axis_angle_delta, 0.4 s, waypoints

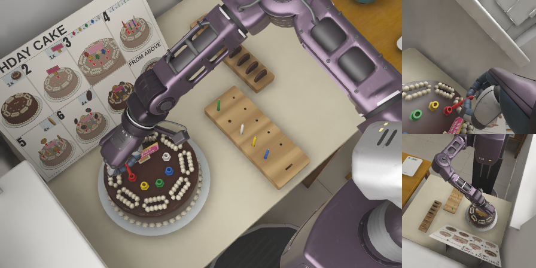R 449 119 170, 1 6 -100, 12 99 6, 0, tips 15 30 89, 16 46 91, 5 37 55, -9 35 48, -18 35 44. Base. Camera 140 213 991, 28 -28 -92, -72 -70 -1

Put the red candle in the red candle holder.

position: 0.0 -0.1 -0.9; rotation: -0.88 0.41 0.24 0.4; thumb: 0.1 0.3 -0.2; index: 0.1 -0.3 -0.1; middle: 0.0 0.0 0.0; ring: 0.0 0.0 0.0; little: 0.1 -0.1 0.1
base: 0.0 0.0 0.0
